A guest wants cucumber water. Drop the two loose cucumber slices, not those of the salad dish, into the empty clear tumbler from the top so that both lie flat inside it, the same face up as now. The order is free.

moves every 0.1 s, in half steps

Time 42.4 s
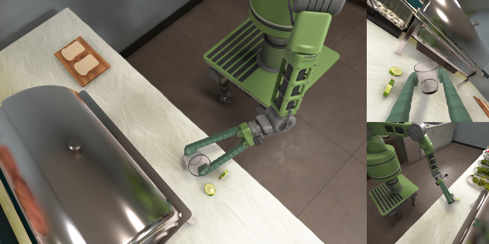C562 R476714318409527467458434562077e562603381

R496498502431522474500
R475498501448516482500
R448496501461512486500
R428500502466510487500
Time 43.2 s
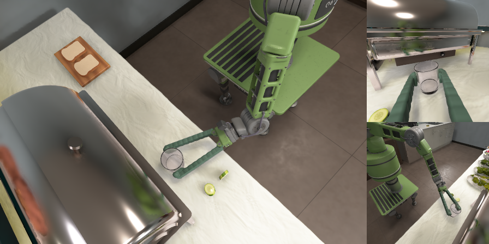C562 R454716318409527468465493593077e549608386

R483520501481506494500
R494516500490502496500
R499510499
R500506500500500500500
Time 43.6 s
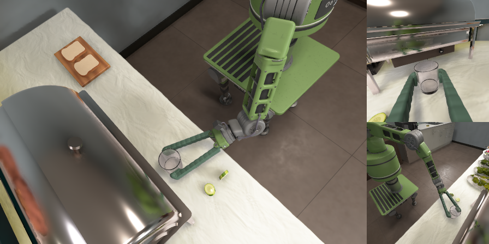C562 R453720318409527468467500594077e548613388

hold
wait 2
R500498500500500500521
hold
hold
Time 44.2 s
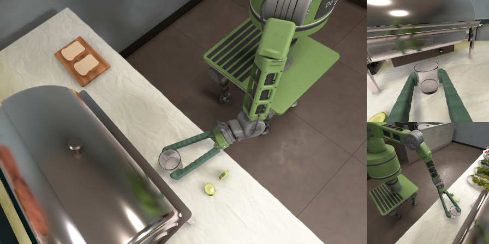C562 R453720318409527468467500594077e548613388

hold
hold
hold
hold
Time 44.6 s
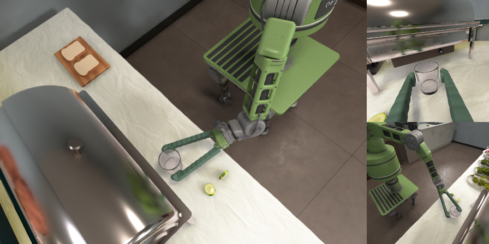C562 R453719318409527468467500594096e548613388

hold
hold
hold
R514496505500498497500
R530490512501494496500
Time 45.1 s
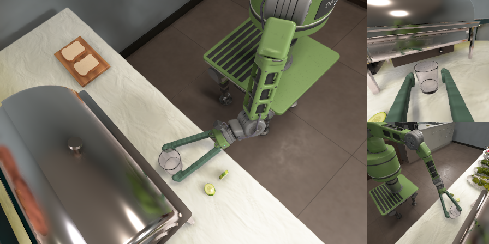C562 R453720319409527468467500594098e548611387

R545480517503492494500
R556478516504490493500
R573474513502488491500
R587474506504486490500
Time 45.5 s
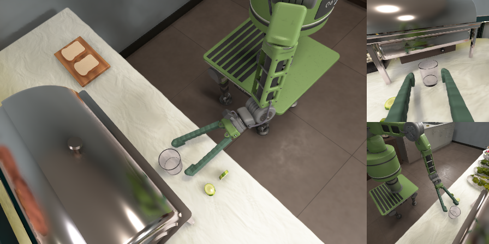C562 R466715322414533461459500591098e551597386

R593476491505486488500
R591480475507486490500
R587486458507484490500
R583492446507484490500
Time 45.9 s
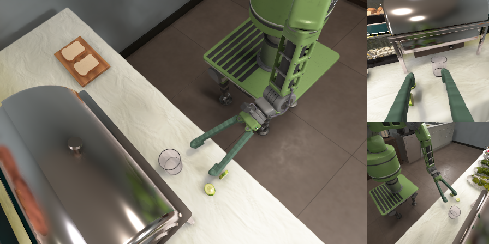C562 R486710317422541453448500586098e560584383

R580498440507484490500
R577506440507484490500
R565520451507484490500
R548534463505486491500
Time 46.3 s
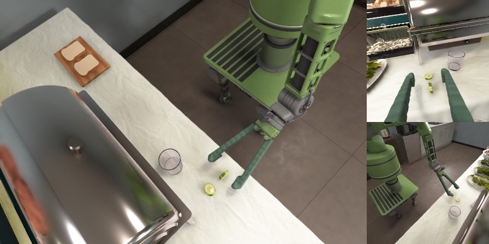C562 R502712305431549447439500579098e567581382

R527542476505490494500
R512540490504492496500
R503526497501494496500
R499512501
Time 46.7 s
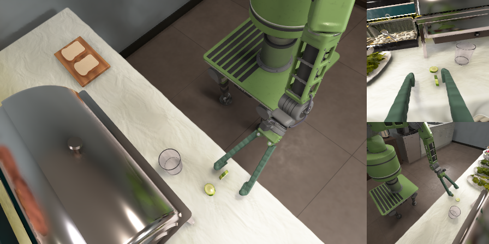C562 R506719301436553444434500576098e567586381

R500506500
hold
hold
hold
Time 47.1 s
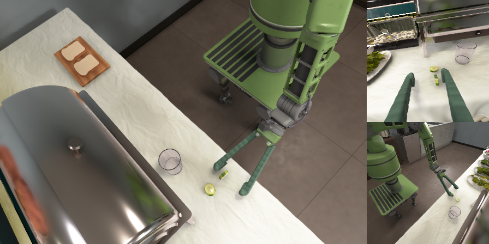C562 R506720301436553444434501575098e567586381

R503498497501498501462
R505500494
R505500494
R505500494
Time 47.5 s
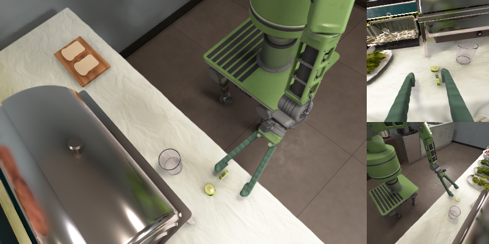C562 R507720300437553444433500575094e568586381

hold
R501500499
hold
hold
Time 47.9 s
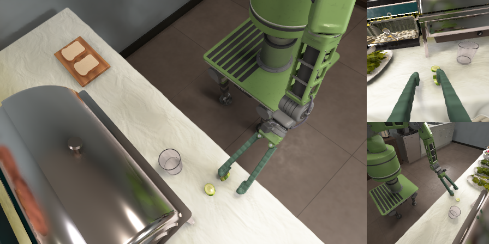C562 R507720300437553444433500575060e568586381

hold
hold
hold
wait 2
R490506507500502500500
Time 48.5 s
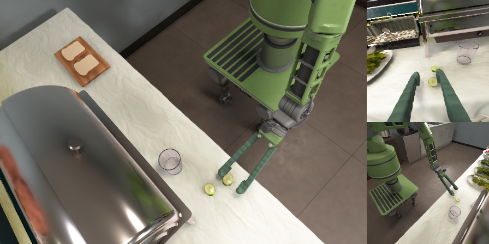C562 R507720300436553444434500575060e568586381

R482514513
R482522513501504499500
R489526509
R497524503500502500500
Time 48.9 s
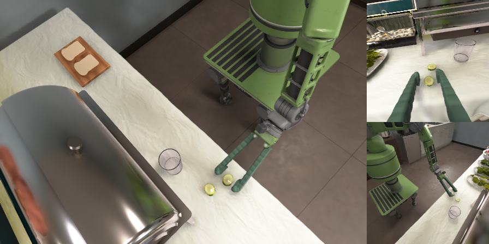C562 R504725303436554446435500576060e566590381

R499516501500502500500
R500506500
hold
hold
R500498500500500500490
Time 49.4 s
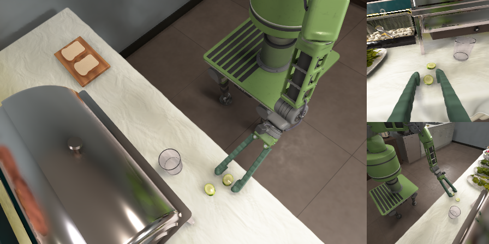C562 R504726303435553446436500577060e566592381

R500496500500500500490
R500494500500500500473
hold
hold
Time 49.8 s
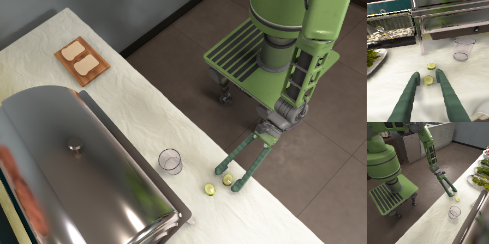C562 R504725303435554446436500577055e566591381

hold
hold
hold
hold
hold
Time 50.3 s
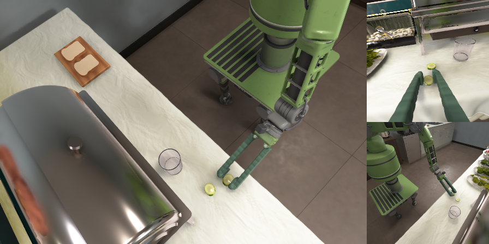C562 R504725303435553446436500577034e566591381

R500486500
R497472500
R489462503
R483462506
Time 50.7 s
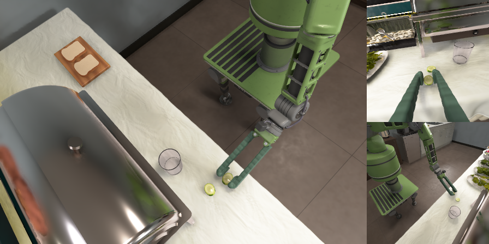C562 R503720303435553446436500577033e565586381

R485468505
R489480503500502503500
R493492502
hold
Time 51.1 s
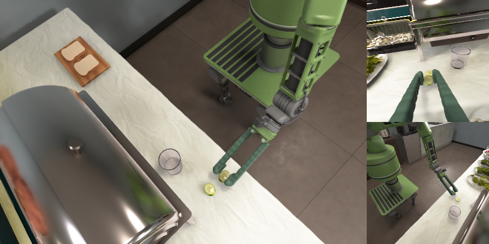C562 R500715304434553446436499577033e564582382

hold
hold
hold
R489492503503502494500
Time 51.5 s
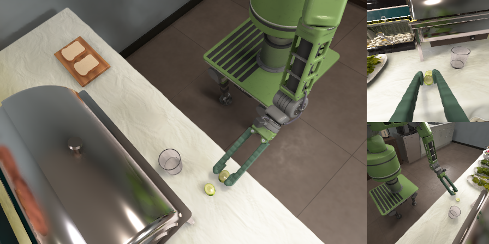C562 R500715304434553446437499577033e564582382

R476482508507504490500
R461472513511508485500
R451468518515510484500
R444462516516512480500
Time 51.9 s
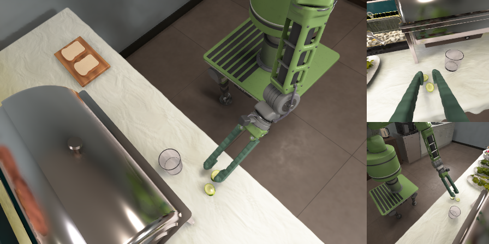C562 R491709307438564455441500581033e559573386

R441462519516512477500
R447464516515510478500
R455472513513510482500
R461478513511508485500
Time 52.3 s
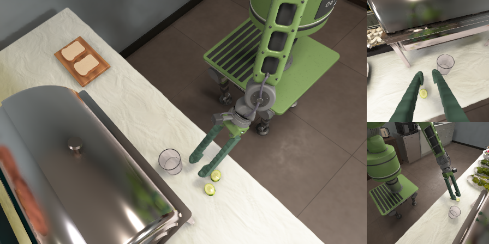C562 R480702310446577467448500585033e552564392

R462482514511508485500
R461484516509508484500
R460488514509508484500
R457492514508508486500
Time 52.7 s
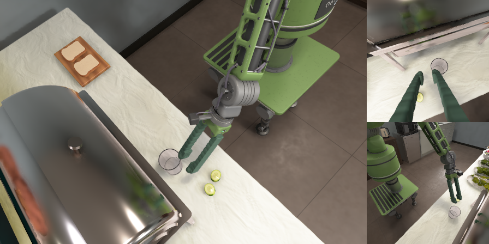C562 R472699313452584474452500588033e546563396

R457494514509508484500
R453496516511508483500
R446502518511510480500
R444508519509510478500
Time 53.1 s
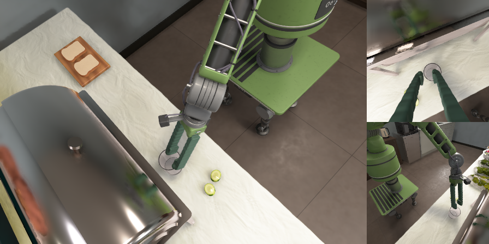C562 R460698317464592484459500591033e537570398

R452510513506508481500
R466510510505506488500
R480508506503502494500
hold
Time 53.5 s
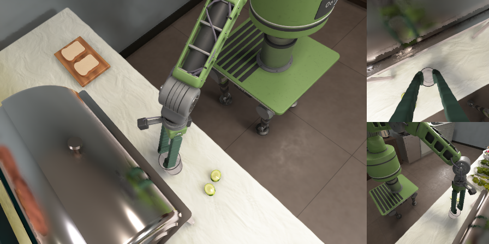C562 R454700319472595488462500593033e531582399

R496500502
hold
R499500499500502500500
hold
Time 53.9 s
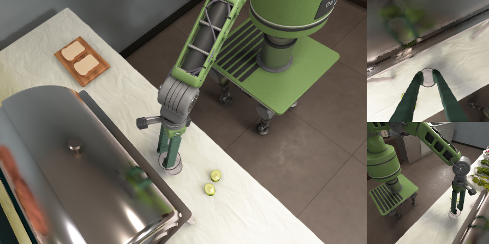C562 R453700319472595488463500593033e530583399

hold
hold
R510496498499496504527
R522494493496494510500
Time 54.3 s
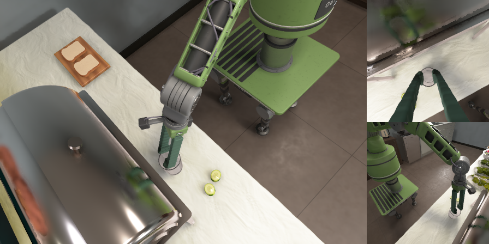C562 R455700319470594487461500592033e531581399

R535494492495492514500
R543498488492490517500
R546506488491488519500
R549512488491488519500
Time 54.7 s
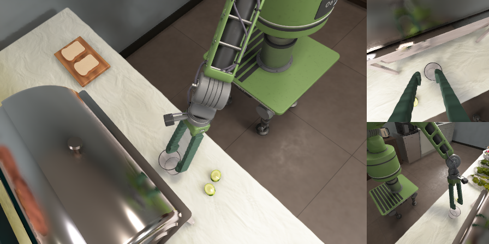C562 R464700316459589479454500589056e538568398

R545516490491488516500
R538516489492490514500
R529516492493492513500
R527516492493492510500
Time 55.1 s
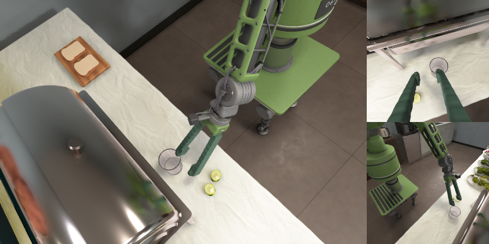C562 R472703314451582470448500585060e544565396

R525516493493492510500
R525518493492492512500
R528520493492492512500
R527520492492492512500
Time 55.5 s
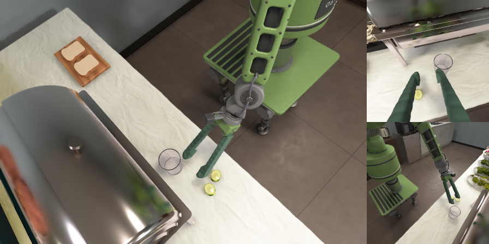C562 R478708313447576463443499582060e547566394

R527518492489490512500
R536526490486488515500
R548536487484486520500
R550538484482484519500
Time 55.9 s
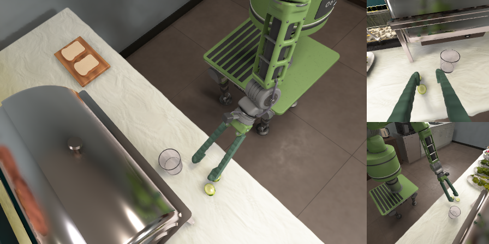C562 R487714310442565451435499576060e551572390

R546534485484486518500
R538526491485488513500
R531520493488490510500
R518514495493494507500
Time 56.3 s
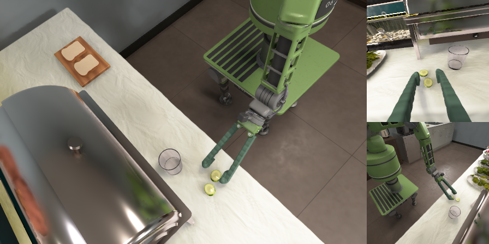C562 R494719308440554441430500571060e554582386

R508508497496496504500
hold
hold
hold
hold
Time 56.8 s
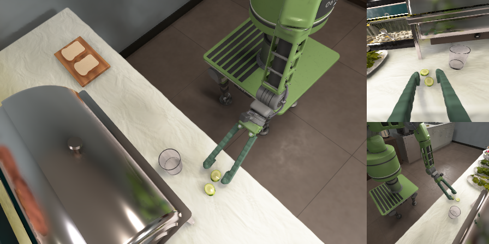C562 R495720308441553439429500570060e555584385

hold
R496508496
R493518493
R494526495500498500500
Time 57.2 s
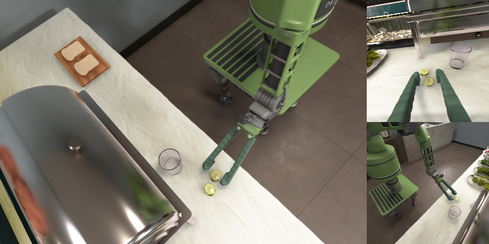C562 R494723307441553439429500570060e554586385

R497524497
R499518499
R499512499
R500506500
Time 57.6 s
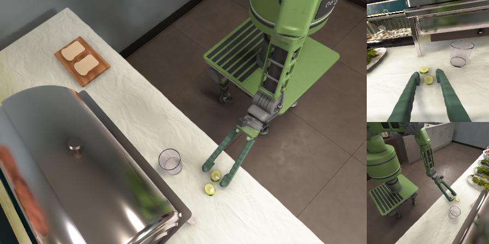C562 R493726307441553439428500569060e553591385

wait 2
R500500500500500500490
R500498500500500500490
R500496500500500500490
hold
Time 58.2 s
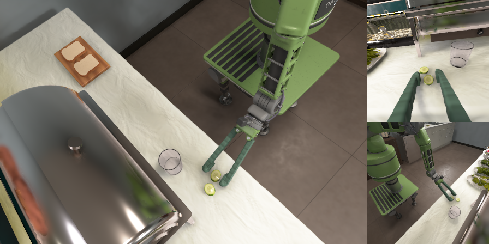C562 R493726307441553439428500569052e553590385

R500500500500500500477
R500500500
hold
hold
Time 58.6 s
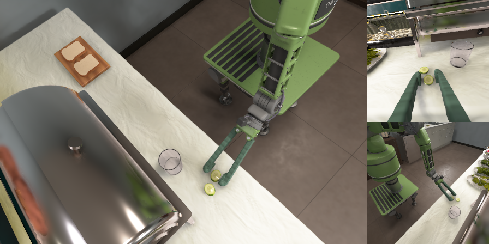C562 R493726307441553439428500569048e553590385

hold
hold
hold
hold
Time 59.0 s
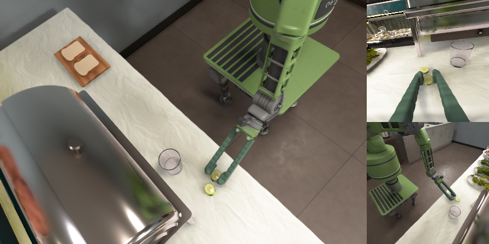C562 R493726307441553439428500569034e553590385

R500488500
R500474500
R500462500501498499500
R500460500
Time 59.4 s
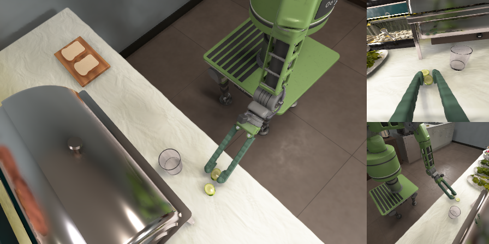C562 R493719307442553438427500569033e553585386

R499466499
R500480500
R500492500
hold
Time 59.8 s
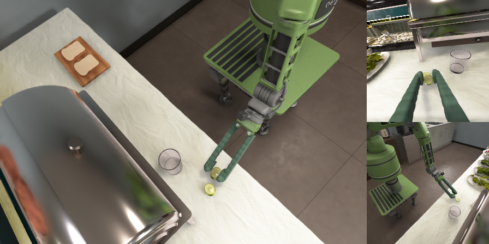C562 R493716307442553438427500569033e553580387

hold
R492492503504504498500
R482484505507506495500
R475476507509510490500
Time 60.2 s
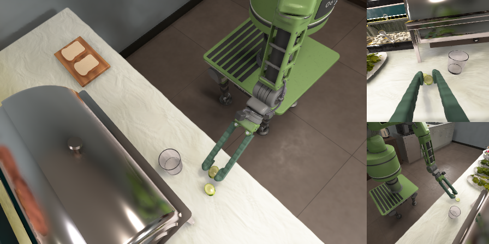C562 R491714308442557442430500571033e553577387

R466470510514512485500
R458462513518516481500
R455458516519518479500
R461464513516514482500
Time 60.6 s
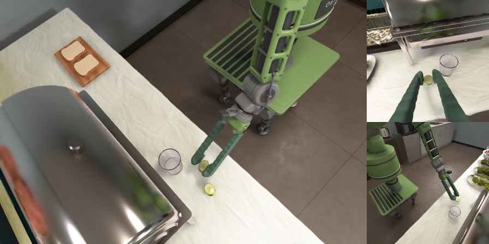C562 R483706310444569455437500578033e550566392

R469474510512512487500
R472480510511510488500
R472482510511510488500
R469482510508510488500
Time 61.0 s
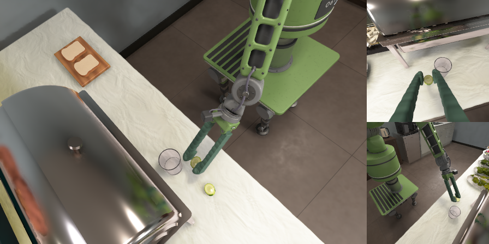C562 R477701312448578465443500582033e548562395

R471486511508510488500
R469488513508510488500
R468490511509510487500
R464494513511510485500
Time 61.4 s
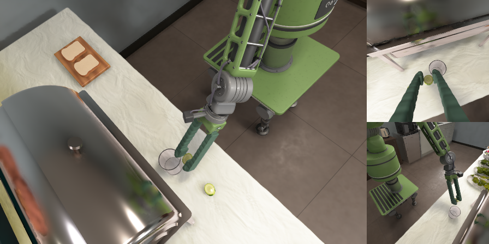C562 R469698314454585474451500587033e544562397

R460496514509512484500
R457500514509512481500
R454504515509512481500
R455508513508512483500
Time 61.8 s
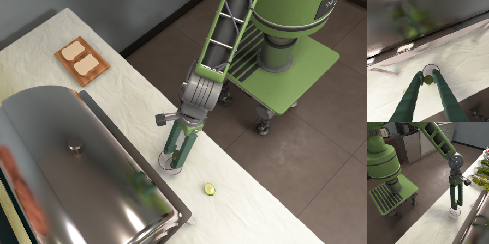C562 R459698318465592484459500591033e536570399

R464510510505510486500
R475508507504508490500
R485506505503504494500
R493502502
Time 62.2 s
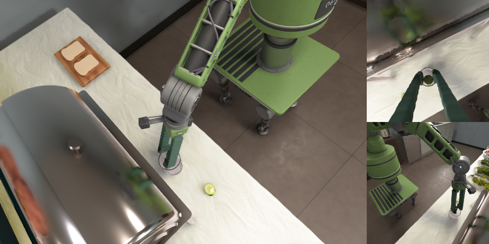C562 R454700319471595488463500593033e531581399

hold
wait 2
R500500500
hold
hold
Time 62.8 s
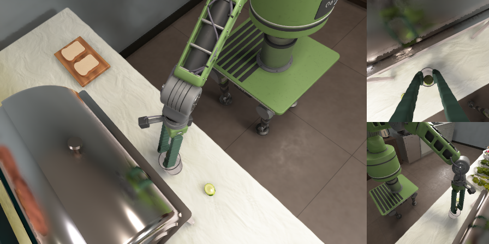C562 R454699319470595488463500593033e531581399

R499512499501502499500
R499524499
R500524500501500499500
R499514499
